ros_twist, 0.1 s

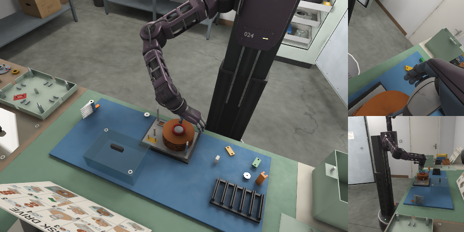R 418 -135 110, -3 4 -100, -25 97 4, 71, tips 21 -5 104, 17 78 106, 4 78 105, -10 78 102, -24 79 90. Base. Camera 987 -19 799, -63 -22 -74, -37 93 5

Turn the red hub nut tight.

twist: {linear: {x: 0.103, y: 0.029, z: -0.001}, angular: {x: 0.00, y: 0.00, z: 0.00}}
gripper: {position: 0.063}
thumb: {thumb_x: -0.005, thumb_y: 0.012, thumb_z: 0.002}
index: {index_x: 0.000, index_y: 0.000, index_z: 0.000}
middle: {middle_x: 0.000, middle_y: 0.000, middle_z: 0.000}
ring: {ring_x: 0.000, ring_y: 0.000, ring_z: 0.000}
little: {little_x: 0.000, little_y: 0.000, little_z: 0.000}
cmd_vel: {linear: {x: 0.000, y: 0.000}, angular: {z: 0.00}}
